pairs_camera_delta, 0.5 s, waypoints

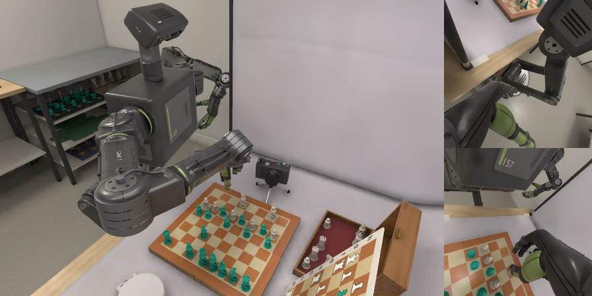R 14 104 871, 2 84 54, -9 -54 84, 23, tips 15 28 125, 24 65 126, 6 66 125, -10 40 66, -21 39 59. L -126 -156 1339, -86 36 36, -25 -92 31, 96, tips 15 12 123, 21 -106 124, 4 -106 125, -13 -107 122, -28 -104 102. Base. Camera 1453, -1 -84 -55

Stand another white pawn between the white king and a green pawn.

R: position x=+180 y=-4 z=-49 rotation rx=+0.6 ry=+26.7 rz=+17.4 grip=+1 thumb thumb_x=+0 thumb_y=+0 thumb_z=+0 index index_x=+0 index_y=+0 index_z=+0 middle middle_x=+0 middle_y=+0 middle_z=+0 ring ring_x=+0 ring_y=+1 ring_z=-1 little little_x=+0 little_y=+0 little_z=+0 | L: position x=+0 y=+0 z=+0 rotation rx=+0.0 ry=-0.1 rz=+0.1 | base forward=+0 left=+0 turn_left=+0.0
